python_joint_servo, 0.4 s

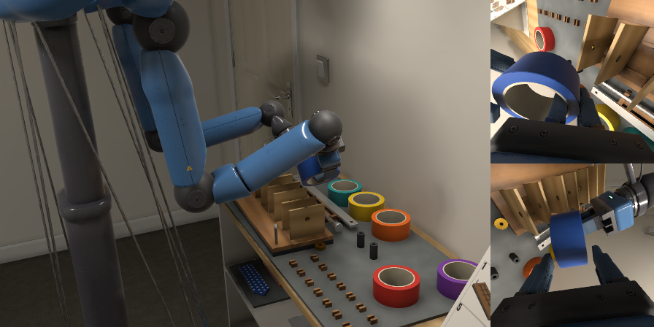R joints 11 -1 118 47 -98 14, 477 -126 246, 32 68 -66, 2 70 72, 66. L joints -20 2 103 35 -72 24, 483 -63 176, 27 -69 -67, 3 71 -71, 20. Torso joints 830. Base. Camera -152 -1403 814, 29 88 -37, 94 -33 -7
right.servo_j([0.187, -0.011, 2.060, 0.820, -1.712, 0.236])
right.gripper.move(0.066)
left.servo_j([-0.353, 0.027, 1.798, 0.615, -1.256, 0.423])
left.gripper.move(0.020)
torso.move(0.830)
base.move(0.000, 0.000, 0.000)

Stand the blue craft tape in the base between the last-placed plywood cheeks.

right.servo_j([0.188, -0.012, 2.061, 0.822, -1.713, 0.237])
right.gripper.move(0.018)
left.servo_j([-0.352, 0.027, 1.799, 0.617, -1.256, 0.423])
left.gripper.move(0.000)
